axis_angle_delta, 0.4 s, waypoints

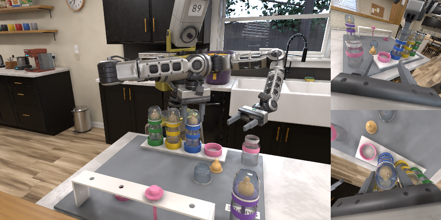R 391 -153 146, -1 0 -100, -14 -99 0, 56. L 435 33 104, 14 -97 -18, -99 -14 0, 68. Base. Camera 1025 -578 450, -85 42 -33, 45 90 -2

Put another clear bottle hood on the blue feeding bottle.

right position: 0.0 0.0 -0.2; rotation: 0.52 -0.47 -0.71 0.1; gripper: 5.3
left position: 0.0 0.0 0.0
base: 0.0 0.0 0.0
